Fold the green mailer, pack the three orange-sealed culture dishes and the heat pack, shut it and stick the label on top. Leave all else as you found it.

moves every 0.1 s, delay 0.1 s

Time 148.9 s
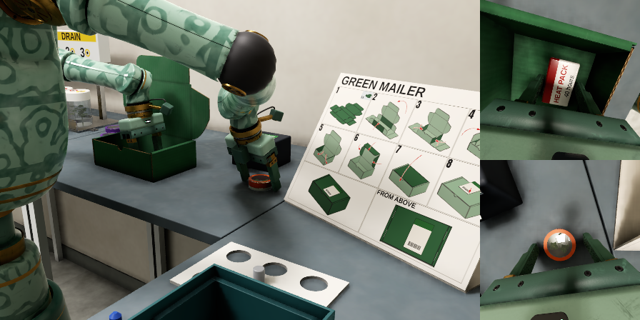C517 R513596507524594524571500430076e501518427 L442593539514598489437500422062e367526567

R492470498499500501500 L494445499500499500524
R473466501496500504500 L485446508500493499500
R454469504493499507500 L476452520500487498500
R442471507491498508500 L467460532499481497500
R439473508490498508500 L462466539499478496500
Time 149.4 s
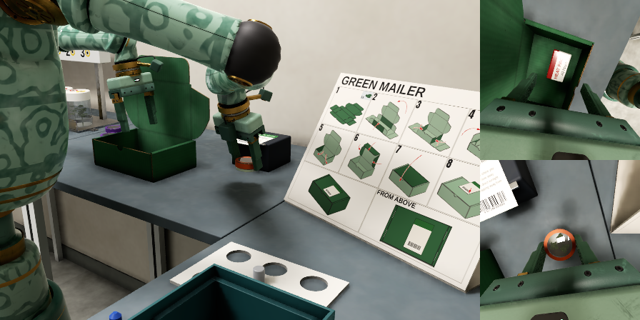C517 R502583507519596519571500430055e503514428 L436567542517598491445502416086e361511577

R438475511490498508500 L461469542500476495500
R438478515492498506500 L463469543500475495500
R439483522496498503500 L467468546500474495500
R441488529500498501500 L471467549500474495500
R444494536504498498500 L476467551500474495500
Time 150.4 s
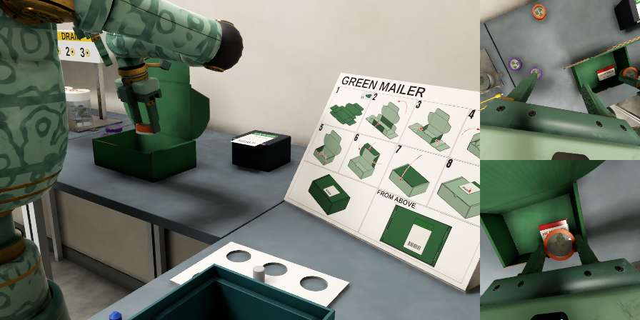C517 R441570536515598516576499435055e488515481 L407532593534593517536503407086e317490585

R458500534507498496500 L493473544501478496500
R469499525505499497500e468505522 L496480532501484497500
R483499513503499499500e482505511 L498489517501492498500
R494500504 L500496505501497499500
hold
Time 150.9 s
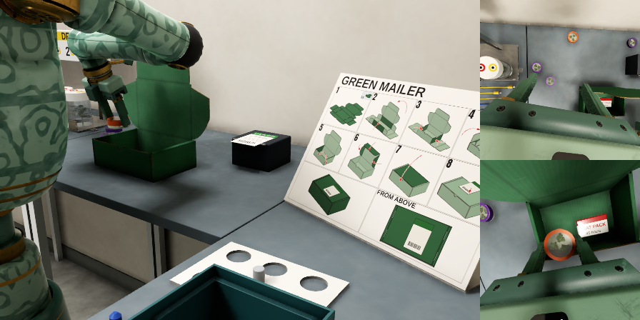C517 R422569551521594525577499437055e470516497 L404520613533590528566500425086e316485585

hold
hold
hold
R503513501
R505528503
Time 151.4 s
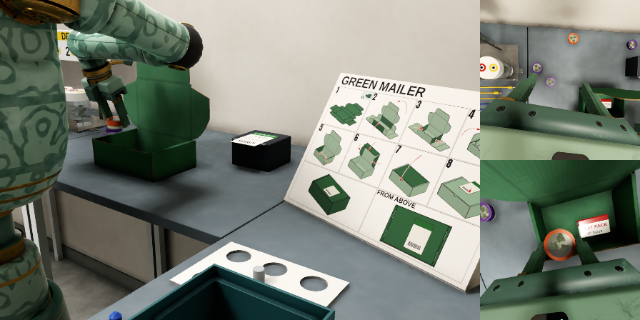C517 R422570552521594526578500437055e470517497 L404520614533590529566500425086e316485585

R505537504
R504539504
R503536503
R502531501501499500500
R501523500
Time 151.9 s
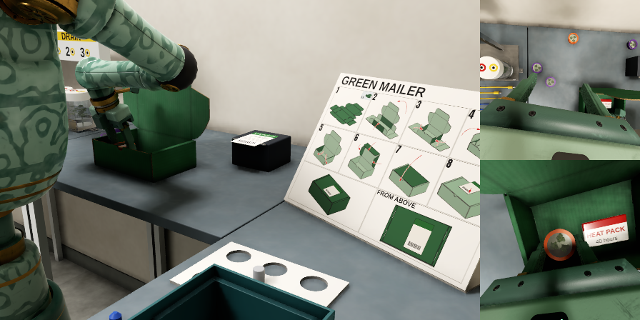C517 R424589554521594526578500437055e467527493 L404520614533590529566500425086e316485585

R500515500
R500508500
R500502499500500500509
hold
hold
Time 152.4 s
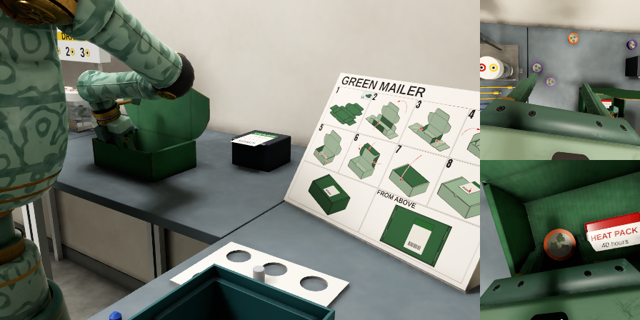C517 R424595554521594526578500438064e465531491 L404520614533590529566500425086e316485585

hold
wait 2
R499485499
R498468497
R497452495
R500444493500500500522
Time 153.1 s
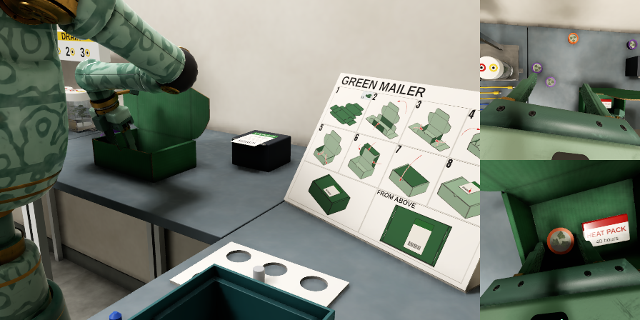C517 R424586553521594526578500438064e467528492 L404520614533590529566500425086e316485585

R511445487500500499500
R525450480500499499500
R537457473501498499500
R543462469501498498500
R546464468501498498500
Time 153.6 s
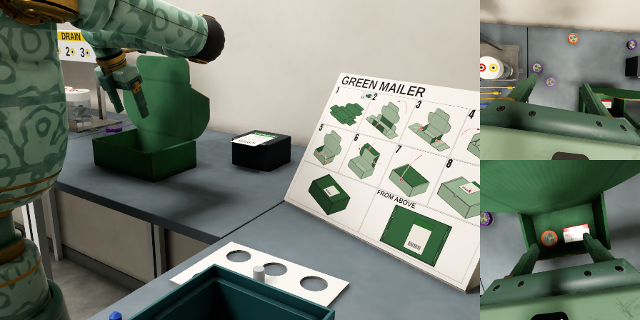C517 R435560543521593529580501439086e481513489 L404520614533590529566500425086e316485585

R546464469501498499500
R548464471501498499500
R550465473501498498500
R552465478501498498500e523483448
R553465483501498498500e517487450
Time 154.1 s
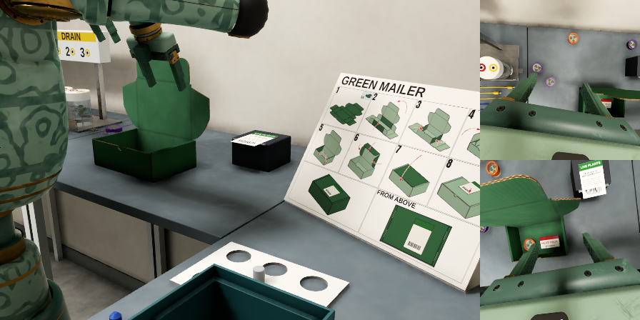C517 R460541528522592533582501443086e501499466 L404520613533590529566500425086e316485585

R555466490501498498500e511488457
R557467495501499498500e508490462
R557468501501499498500
R557468505501498498500
R557469507502498498500
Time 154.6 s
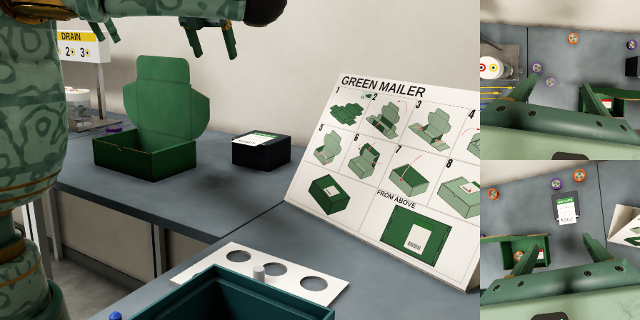C517 R490523525523591536584500446086e507494444 L404520613533590529566500425086e316485585

R556471508502498499500
R547476507
R534482505501499498500
R518489503
hold
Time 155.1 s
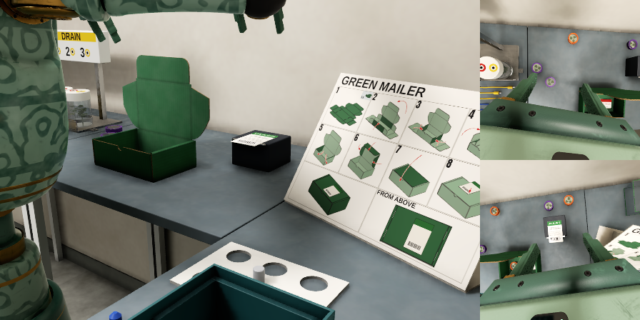C517 R514510529523589539586500449086e507490441 L404520614533590529566500425086e316485585

hold
hold
hold
R500500500
R500501500 L499501500
R500506500e501505500 L500506500e501509501
